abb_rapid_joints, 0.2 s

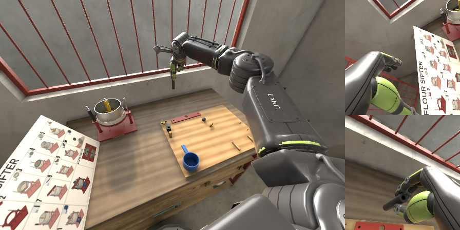R joints 106 32 -107 48 83 -62 42, 707 -336 317, 2 4 -100, 93 -36 1, 9, tips 15 34 124, 24 59 126, 6 56 125, -10 43 56, -22 42 51. L joints 83 77 -38 126 83 -106 51, 375 341 416, 1 0 -100, -98 -17 -1, 96, tips 15 12 123, 21 -106 124, 4 -106 125, -13 -107 122, -28 -104 102. Torso joints 466. Base. Head -25 42. Camera 99 -39 642, 67 -32 -67, -43 -90 0
T_ROB_R: MoveAbsJ [105.5,32.2,-106.5,48.4,83.2,-61.7,41.5], vmax, fine, tool0;
T_ROB_R: g_MoveTo 8.9;
T_ROB_R: Set_thumb [14.6,34.0,124.0];
T_ROB_R: Set_index [24.0,59.4,126.0];
T_ROB_R: Set_middle [6.1,56.3,124.9];
T_ROB_R: Set_ring [-9.8,42.8,55.8];
T_ROB_R: Set_little [-22.0,41.6,51.1];
T_ROB_L: MoveAbsJ [83.0,77.1,-38.4,125.6,82.8,-105.8,51.0], vmax, fine, tool0;
T_ROB_L: g_MoveTo 96.0;
T_ROB_L: Set_thumb [15.1,12.0,123.1];
T_ROB_L: Set_index [21.1,-105.7,124.2];
T_ROB_L: Set_middle [4.0,-106.2,125.3];
T_ROB_L: Set_ring [-12.5,-106.9,121.5];
T_ROB_L: Set_little [-28.1,-104.4,102.2];
Set_torso [466.3];
Set_base [0.0,0.0,0.0];
Set_head [-25.4,42.0];

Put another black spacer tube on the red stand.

T_ROB_R: MoveAbsJ [105.6,32.1,-106.6,48.5,83.1,-61.7,41.7], vmax, fine, tool0;
T_ROB_R: g_MoveTo 0.0;
T_ROB_R: Set_thumb [16.8,42.1,121.8];
T_ROB_R: Set_index [22.4,51.8,123.6];
T_ROB_R: Set_middle [6.1,55.3,124.5];
T_ROB_R: Set_ring [-9.8,42.9,55.5];
T_ROB_R: Set_little [-21.7,41.6,51.1];
T_ROB_L: MoveAbsJ [82.9,77.3,-38.3,125.6,82.9,-105.6,50.9], vmax, fine, tool0;
Set_base [0.8,7.4,5.0];
